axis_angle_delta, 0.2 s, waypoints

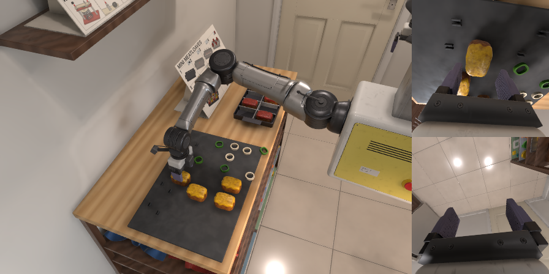R 598 5 300, 0 0 -100, 0 100 0, 94. L -206 635 71, 1 0 -100, 100 3 1, 68. Base. Camera -783 178 992, 60 36 -72, 47 -88 -5

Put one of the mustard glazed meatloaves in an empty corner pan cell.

right position: 0.0 0.0 0.0
left position: -0.6 1.2 0.0; rotation: 0.33 0.30 -0.89 1.1
base: 0.1 0.0 0.0
